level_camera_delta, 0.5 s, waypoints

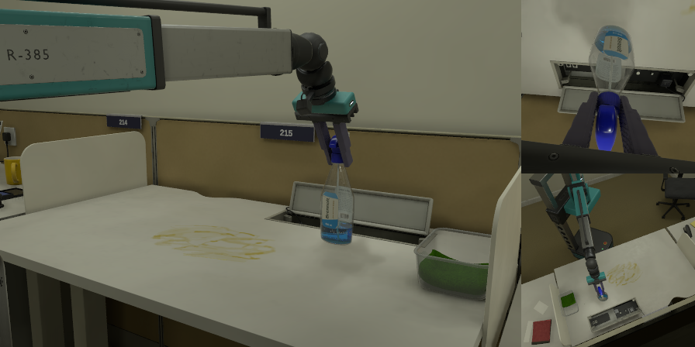R 179 171 1095, 32 86 41, -79 0 62, 31. Camera 372, 0 18 98, 100 0 0

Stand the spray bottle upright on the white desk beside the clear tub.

R499507499500501500470
